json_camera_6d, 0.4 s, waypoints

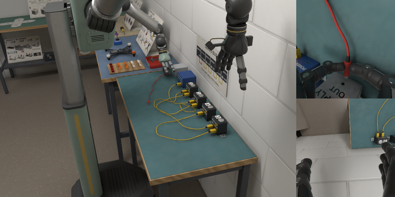R 285 -78 1011, 6 86 50, -23 -48 85, 126, tips 0 -75 145, 23 74 147, 0 74 147, -23 74 147. L 128 -157 2003, 18 98 -1, -17 4 98, 4, tips 0 14 127, 23 -99 132, 0 -7 130, -23 -103 128. Base. Camera 888, -6 -86 -50
{"right": {"position": [0.285, -0.078, 1.011], "rotation": [-0.972, 0.164, -0.171, -0.230, -0.476, 0.849], "gripper": 0.126, "thumb": [0.000, -0.075, 0.145], "index": [0.023, 0.074, 0.147], "middle": [0.000, 0.074, 0.147], "ring": [-0.023, 0.074, 0.147]}, "left": {"position": [0.128, -0.157, 2.003], "rotation": [-0.968, 0.179, -0.174, -0.169, 0.044, 0.985], "gripper": 0.004, "thumb": [0.000, 0.014, 0.127], "index": [0.023, -0.099, 0.132], "middle": [0.000, -0.007, 0.130], "ring": [-0.023, -0.103, 0.128]}, "base": [0.000, 0.000, 0.000]}

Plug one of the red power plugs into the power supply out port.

{"right": {"position": [0.285, -0.078, 1.011], "rotation": [-0.972, 0.165, -0.170, -0.230, -0.476, 0.849], "gripper": 0.126, "thumb": [0.000, -0.075, 0.145], "index": [0.023, 0.074, 0.147], "middle": [0.000, 0.074, 0.147], "ring": [-0.023, 0.074, 0.147]}, "left": {"position": [0.138, -0.158, 2.000], "rotation": [-0.978, 0.158, -0.137, -0.133, 0.037, 0.990], "gripper": 0.000, "thumb": [0.000, -0.004, 0.114], "index": [0.023, -0.101, 0.130], "middle": [0.000, 0.021, 0.107], "ring": [-0.023, -0.104, 0.128]}, "base": [0.000, 0.000, 0.000]}
